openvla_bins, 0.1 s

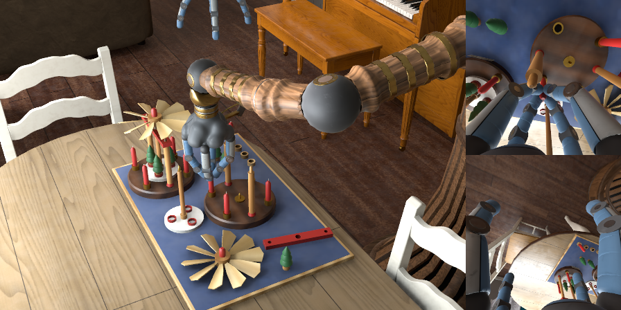R -60 -431 1969, 3 83 56, 7 56 -83, 195, tips 0 -110 179, 109 0 179, 0 109 179, -109 0 179. L -59 44 1616, 3 83 56, 99 3 -10, 8, tips 0 13 179, 14 0 179, 0 -15 179, -14 0 179. Camera 1055, -3 -83 -56

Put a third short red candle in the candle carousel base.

128 128 128 128 128 128 255 128 128 128 128 128 128 128 128 128 128 128 128 128 131 130 128 128 128 0 128 128 128 128 128 128 128 128 128 128 128 128
